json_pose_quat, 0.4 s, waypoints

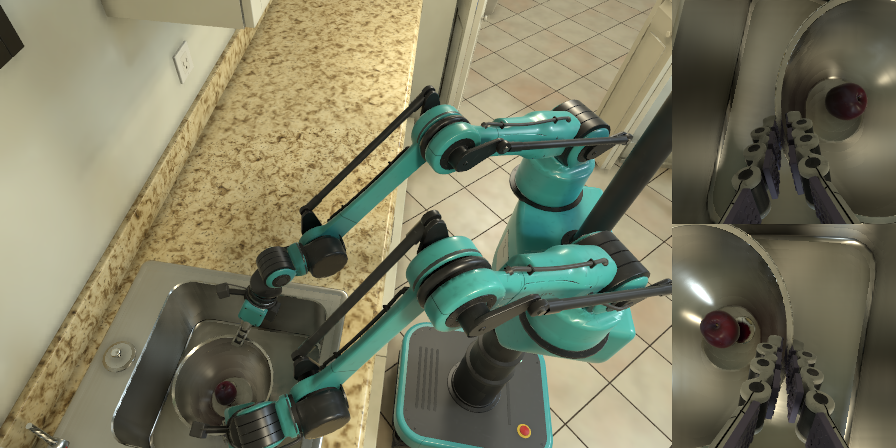R 702 266 970, 37 26 -89, -3 -96 -29, 5. L 662 467 972, 42 -13 -90, 38 -88 30, 6. Camera 398 673 1981, 11 -61 -79, -98 -18 0
{"right": {"position": [0.702, 0.266, 0.970], "rotation": [0.141, -0.972, 0.044, -0.183], "gripper": 0.005}, "left": {"position": [0.662, 0.467, 0.972], "rotation": [0.112, 0.949, 0.223, 0.194], "gripper": 0.006}}

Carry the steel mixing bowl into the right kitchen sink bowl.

{"right": {"position": [0.702, 0.265, 0.968], "rotation": [0.138, -0.973, 0.044, -0.182], "gripper": 0.031}, "left": {"position": [0.663, 0.467, 0.971], "rotation": [0.107, 0.948, 0.230, 0.194], "gripper": 0.033}}
